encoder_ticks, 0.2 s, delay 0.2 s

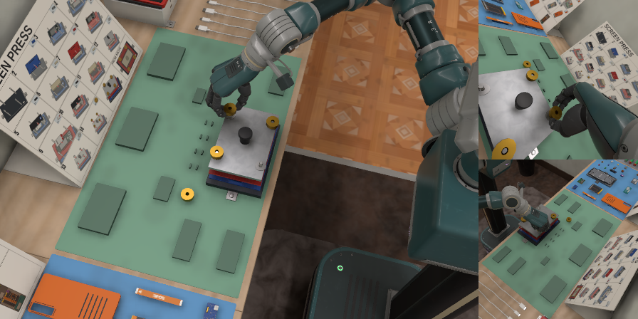R joints 110 62 -102 114 -93 57 -156, 525 -152 99, 0 -1 -100, 85 53 -1, 22, tips 16 28 124, 24 65 125, 6 64 125, -10 42 56, -22 42 51. Torso joints 589. Base. Camera 351 498 1051, 11 -48 -87, -97 -26 2
3305,2749,883,3349,986,2698,272,22,16,28,124,24,65,125,6,64,125,-10,42,56,-22,42,51,589,0,0,2048

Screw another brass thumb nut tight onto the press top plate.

3297,2751,880,3350,978,2692,273,7,17,40,121,23,59,124,6,58,123,-11,42,56,-21,41,52,589,0,0,2048
